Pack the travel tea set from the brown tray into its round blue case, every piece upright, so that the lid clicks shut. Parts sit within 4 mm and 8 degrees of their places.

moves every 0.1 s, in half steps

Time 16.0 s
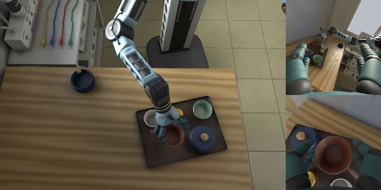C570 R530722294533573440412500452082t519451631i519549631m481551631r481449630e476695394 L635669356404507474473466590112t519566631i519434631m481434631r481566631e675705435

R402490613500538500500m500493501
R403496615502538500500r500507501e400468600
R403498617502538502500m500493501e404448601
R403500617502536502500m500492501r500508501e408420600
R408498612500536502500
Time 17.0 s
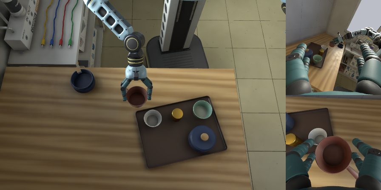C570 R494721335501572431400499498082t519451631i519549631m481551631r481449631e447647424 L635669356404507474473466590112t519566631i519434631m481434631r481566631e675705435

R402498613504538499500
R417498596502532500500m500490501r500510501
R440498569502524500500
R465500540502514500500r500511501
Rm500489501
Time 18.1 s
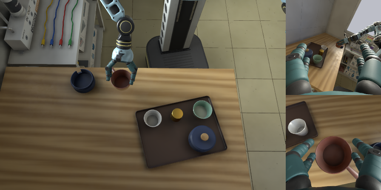C570 R479721352487573433402500519082t519451631i519549631m481551631r481450631e451629435 L635669356404507474473466590112t519566631i519434631m481434631r481566631e675705435

R467500509500504500500
R438502515500508500500
R402504522500514500500e504492548
R375504527500518500500m500486501r500513501e500504563
R359506530500520500500e496514572
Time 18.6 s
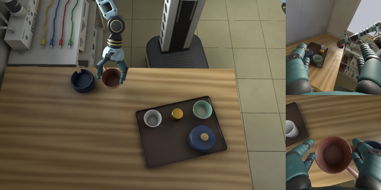C570 R466721355484573434403500524082t519451631i519549631m481550631r481449631e452628442 L635669356404507474473466590112t519566631i519434631m481434631r481566631e675705435

R352506534500520502500e495520568
R352508534500522502500r500514501e495522558
R360516532500520502500m500486500e491536549
R379540528500520500500e482556534
R409560522500516500500r500515501e476574523
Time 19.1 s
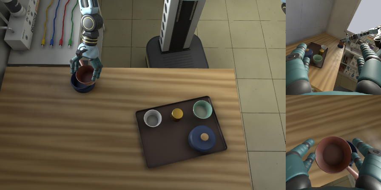C570 R437724360475573436407500537082t519451631i519549631m481550631r481449631e451634453 L635669356404507474473466590112t519566631i519434631m481434631r481566631e675705434

R446568515m500485500e476578513
R477562507e481568506
R495548503e486556503
R502534502t500490500i500510500m500496503r500505503e491540504
Rt500484500i500517500m500505504r500496504
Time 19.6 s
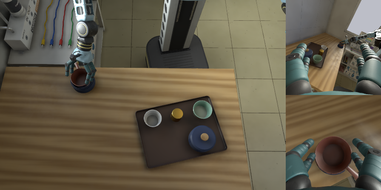C570 R430736362472573438409500541086t519449631i519551632m481550631r481449631e447646455 L635669356404507474473466590112t519566631i519434631m481434631r481566631e675705434

Rm500508504r500493504
Rt500492499m500510501r500491501
Rt500497500m500510498r500490498
Rm500508497r500492497
R500494502r500494497
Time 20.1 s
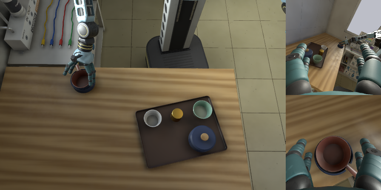C570 R431737362472573438409500541112t519434631i519566631m481563633r481438633e447648455 L635669356404507474473466590112t519566631i519434631m481434631r481566631e675705435

R500484502
R500470502m500502499r500498499
R500454502
R500448502
R500458502
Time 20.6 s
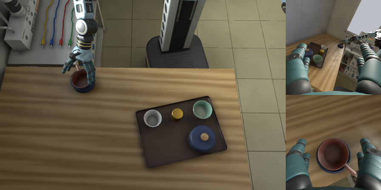C570 R430731362472573438409500541112t519434631i519566631m481566631r481434631e448643456 L635669356404507474473466590112t519566631i519434631m481434631r481566631e675705435

hold
hold
hold
hold
R524498495500496500500t500504500i500496500m500496500r500504500
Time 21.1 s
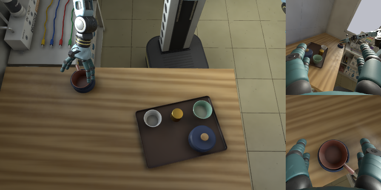C570 R431728362472573438409500541112t519434631i519566631m481566631r481434631e449641457 L635669356404507474473466590112t519566631i519434631m481434631r481566631e675705435

R553498487500492500500t500505500i500495500m500495500r500505500
R589498476500488500500
R616498467500484500500t500504500i500496500m500496500r500504500
R635498461500480500500t500504500i500496500m500496500r500504500
R643498459500478500500t500504500i500496500m500496500r500504500
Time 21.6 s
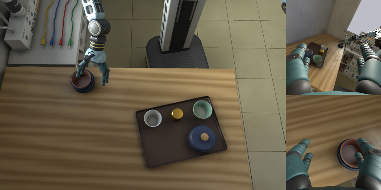C570 R447728357477573436406500534103t519441631i519560632m481560631r481440631e447644454 L635669356404507474473466590112t519566631i519434631m481434631r481566631e675705435

R645498461500478500500i500496501m500496501r500505501
R647496460502478500500t500513502i500480503m500480503r500520503
R647498460502478500500t500504501i500493501m500493501r500507501
R647496458502478500500t500513501i500481501m500480501r500520501
R647498460500478500500t500494498i500509497m500509497r500490497
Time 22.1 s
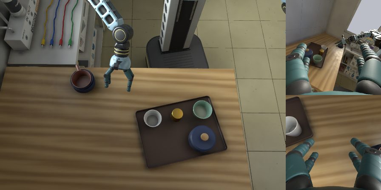C570 R478728348487574434402499518075t519453633i519543634m481543634r481457634e445652441 L635669356404507474473466590112t519566631i519434631m481434631r481566631e675705435

R649496460500478498500r500489498
R647498460500478498500
R647498460500478500500m500507499
R647498458500478500500
R647496460500478500500t500499500
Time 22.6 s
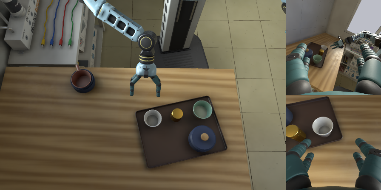C570 R507728339497575433400499504095t519444631i519556631m481556631r481444632e447665420 L635669356404507474473466590112t519566631i519434631m481434631r481566631e675705435

R649496460500478498500i500501500
R647496460500480498500
R647496460500478498500e581550394
R647496460500478500500e588542399
R647496460500478500500e595536405
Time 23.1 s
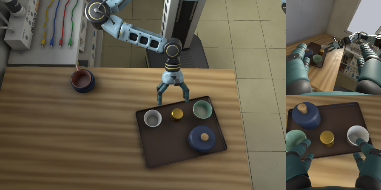C570 R536728331506575434401499490097t519443631i519557631m481557631r481444631e461676399 L635669356404507474473466590112t519566631i519434631m481434631r481566631e675705435

R647496460500478500500e601528412
R645498461502478500500
R641496461500478498500
R620496468500482498500
R593496477500486498500
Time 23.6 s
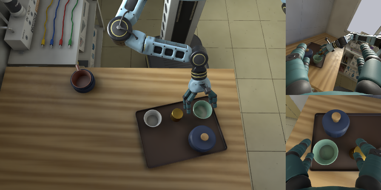C570 R561728323514576436403499477097t519443631i519557631m481557631r481444631e481681383 L635669356404507474473466590112t519566631i519434631m481434631r481566631e676705435

R556498487
hold
R510498498
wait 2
R498500500
hold
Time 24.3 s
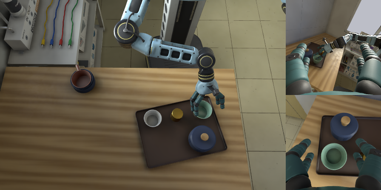C570 R569727322517576437404500474097t519443631i519557631m481557631r481444631e487682380 L635669356404507474473466590112t519566631i519434631m481434631r481566631e675705435

hold
R496500501
R496500499
hold
hold
hold
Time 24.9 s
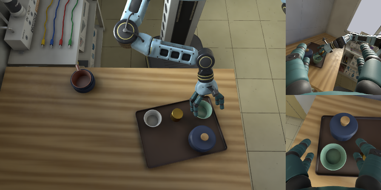C570 R569728321517576437404500474097t519443631i519557631m481557631r481444631e487682381 L635669356404507474473466590112t519566631i519434631m481434631r481566631e675705435

hold
R498516502
R498534502
R499550504
R499554504
R498546502
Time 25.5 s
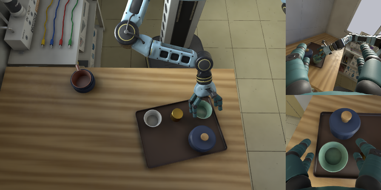C570 R569733321517576437403500474097t519443631i519557631m481557631r481444631e487684381 L635669356404507474473466590112t519566631i519434631m481434631r481566631e675705435

R498536502
hold
hold
hold
Rt500507500i500494500m500495500r500505500
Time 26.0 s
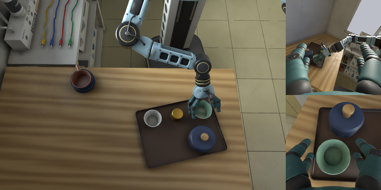C570 R569739321517576437404500474097t519443631i519557631m481557631r481444631e488686382 L635669356404507474473466590112t519566631i519434631m481434631r481566631e675705435

Rt500503501i500495501m500496501r500503501
Rt500513502i500479502m500480502r500519502
Rt500505500i500495500m500496500r500503500
Rt500503499i500498499m500499499r500501499
Rt500501499i500502499m500505499r500494499
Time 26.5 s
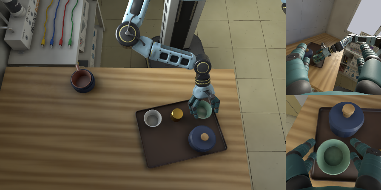C570 R569739321517576437403500474076t519453632i519545632m481549632r481450632e488686382 L635669356404507474473466590112t519566631i519434631m481434631r481566631e675705435

Rt500508500i500485499m500486500r500513500
Rt500522498i500465494m500466496r500534496
Rt500531495i500452486m500450489r500550489
Rt500493500i500512500m500499499r500502499
hold
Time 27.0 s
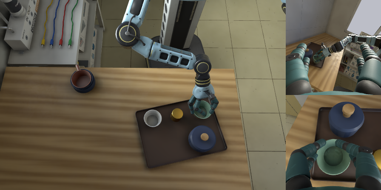C570 R569739321517576437403500474018t519477629i519511626m481546632r481454632e488686382 L635669356404507474473466590112t519566631i519434631m481434631r481566631e675705435

Rr500502499
Rm500497499
Rm500496500r500504500
R498496502m500495500r500505500
R498484502
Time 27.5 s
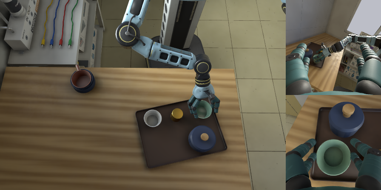C570 R569739321517576437404500474074t519455631i519545631m481548630r481452631e488686382 L635669356404507474473466590112t519566631i519434631m481434631r481566631e675705435

R498464502m500494501
R495430503500502500500r500506500
R487404505500504500500m500493501
R452406514500512500500
R415424523500518500500m500492500r500507500
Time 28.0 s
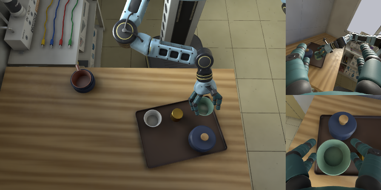C570 R566727322516576436403500476074t519455631i519545631m481548631r481452631e485682381 L635669356404507474473466590112t519566631i519434631m481434631r481566631e675705435

R384454531500524500500
R367476537500526500500m500492500r500508501
R359490540500528500500m500491500
R355496541500528502500r500509501
R355498541500530502500
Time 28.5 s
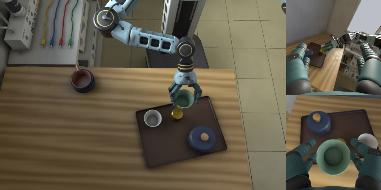C570 R542721329506575434400500492074t519455631i519545631m481547631r481452631e467677392 L635669356404507474473466590112t519566631i519434631m481434631r481566631e675705435

R355498541500530502500m500491501
R356500543500530502500m500490501r500510501
R356500543500528502500
R356500543502528500500r500511501
R356498543502528500500m500489500r500511500
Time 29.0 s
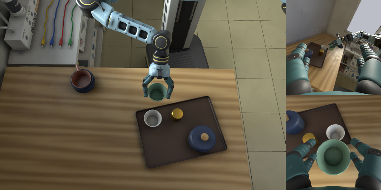C570 R517721336494575434400500509074t519455631i519545631m481547631r481452631e452669410 L635669356404507474473466590112t519566631i519434631m481434631r481566631e675705435

R356498543502528500500r500512500
R356498543500528502500
R356498543500528502500m500488500r500512500
R358498543500528502500e486446601
R358498543500528502500m500487500r500513500e493452597
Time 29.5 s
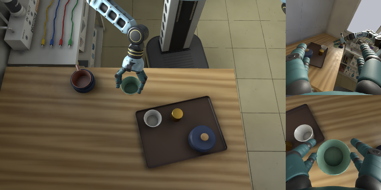C570 R485721344481575437404500529074t519455631i519545631m481547631r481453631e445657432 L635669356404507474473466590112t519566631i519434631m481434631r481566631e675705434

R358498543500530500500
R358498543500530500500
R358500543500528500500m500486500
R358502543500528502500r500514500
R358504543500528502500
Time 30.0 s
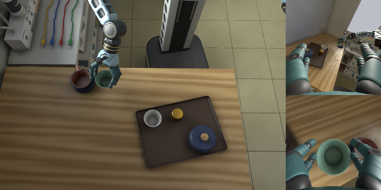C570 R457721352470575442411500546074t519455631i519545631m481547631r481453631e446649448 L635669356404507474473466590112t519566631i519434631m481434631r481566631e675705435

R360504542500528502500m500485500
R365504541500526500500e511484536
R385504537500522500500r500515499
R410502528500518500500m500484499
R445502519r500515499
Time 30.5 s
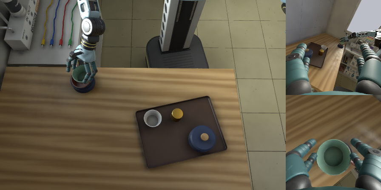C570 R432723359461576447420500560074t519455631i519545631m481547631r481453631e448645456 L635669356404507474473466590112t519566631i519434631m481434631r481566631e675705434

hold
Rr500516500
Rm500484500
Rm500483500r500517500
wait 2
Rr500518500
R502496502m500482500
R505496503
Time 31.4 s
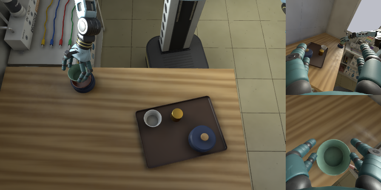C570 R429723360459576449422500562074t519455631i519545631m481547631r481453631e448645456 L635669356404507474473466590112t519566631i519434631m481434631r481566631e675705434

Rr500518500
Rm500481500
R502496502r500519500
hold
hold
Rm500480500r500520500
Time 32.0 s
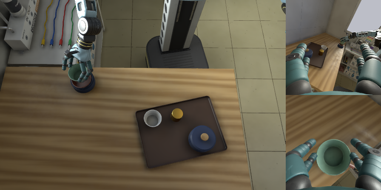C570 R429722360459576449422500562074t519455631i519545631m481547631r481453631e448644456 L635669356404507474473466590112t519566631i519434631m481434631r481566631e675705434

R500508502
R503530504
R503552504m500479499
R503562504r500521499
R501560504
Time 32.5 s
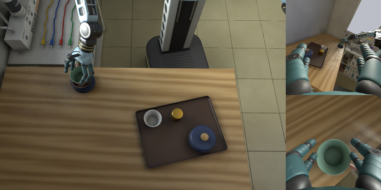C570 R429730360459576449422500562074t519455631i519545631m481547631r481453631e447647454 L635669356404507474473466590112t519566631i519434631m481434631r481566631e675705434

R503548504
R503534504t500490500i500511500m500489502r500511502
Rt500483500i500517500m500498504r500502504
Rm500501504r500499504
R500500502m500503503r500497503
